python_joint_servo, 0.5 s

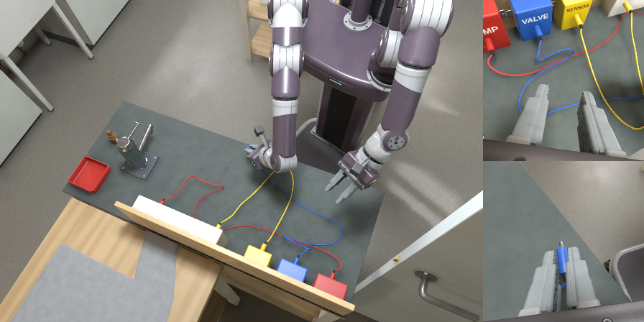R joints -37 60 43 35 150 -80 151, 432 -47 55, -10 -70 -71, -99 15 0, 13. L joints 28 -19 78 93 99 27 45, 435 277 190, 64 -17 -75, -25 -97 0, 34. Torso joints 804. Base. Camera 828 395 1163, -28 -36 -89, -66 75 -9
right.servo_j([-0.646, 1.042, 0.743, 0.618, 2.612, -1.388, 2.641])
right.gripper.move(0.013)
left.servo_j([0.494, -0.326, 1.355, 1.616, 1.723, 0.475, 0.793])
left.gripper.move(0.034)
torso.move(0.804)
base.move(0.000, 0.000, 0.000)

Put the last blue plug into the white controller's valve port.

right.servo_j([-0.645, 0.963, 0.756, 0.659, 2.615, -1.416, 2.627])
right.gripper.move(0.000)
